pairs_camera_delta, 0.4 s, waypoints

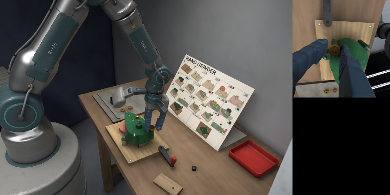R 10 124 1015, -13 86 50, -96 2 -29, 30. Base. Camera 759, 1 -84 -54

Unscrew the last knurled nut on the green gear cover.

position x=+3 y=-7 z=+11 rotation rx=+0.4 ry=+48.8 rz=+31.1 | base forward=+0 left=+0 turn_left=+0.0
